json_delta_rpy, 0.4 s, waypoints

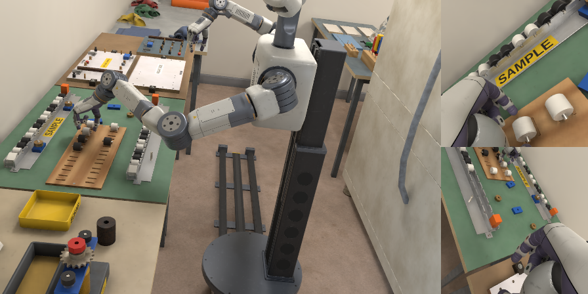R 355 -440 225, 0 0 -100, 77 64 0, 25, tips 15 19 124, 15 75 125, 6 43 74, -10 40 66, -21 39 59. L 714 52 34, 0 0 -100, -100 -1 0, 27, tips 15 -18 124, 15 -75 125, 7 -44 74, -10 -40 66, -21 -39 59. Base. Camera 301 1512 813, -5 -88 -48, -99 -1 12

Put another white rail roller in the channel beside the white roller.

{"right": {"position": {"x": 0.0, "y": 0.0, "z": -0.1}, "thumb": {"thumb_x": -0.3, "thumb_y": 0.6, "thumb_z": 0.8}, "middle": {"middle_x": 0.0, "middle_y": 0.4, "middle_z": -0.2}, "ring": {"ring_x": -0.1, "ring_y": 0.0, "ring_z": 0.2}, "little": {"little_x": 0.3, "little_y": 0.0, "little_z": 0.0}}, "left": {"position": {"x": 0.1, "y": 0.0, "z": -3.3}, "rotation": {"roll": 0.0, "pitch": -0.1, "yaw": 0.0}, "grip": 0.19, "thumb": {"thumb_x": 0.1, "thumb_y": -5.9, "thumb_z": 0.0}, "index": {"index_x": 0.0, "index_y": 7.5, "index_z": 0.0}, "middle": {"middle_x": 0.0, "middle_y": -0.2, "middle_z": -0.4}, "ring": {"ring_x": -0.1, "ring_y": -0.1, "ring_z": -0.5}, "little": {"little_x": 0.3, "little_y": 0.0, "little_z": 0.0}}}
